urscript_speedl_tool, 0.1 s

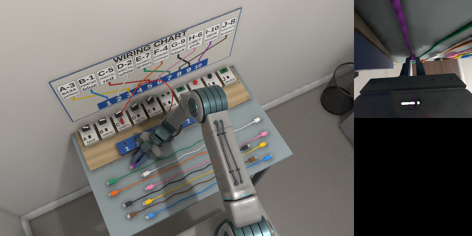R -149 1338 445, -63 57 -53, 64 -1 -77, 14. Base. Camera 1358, 1 90 43, 100 -1 0

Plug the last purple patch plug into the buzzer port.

speedl(in_tool([-0.113, -0.002, -0.087, 0.00, 0.21, 0.01]), a=5)
rq_move(255)
set_base([0.000, 0.000, 0.00])
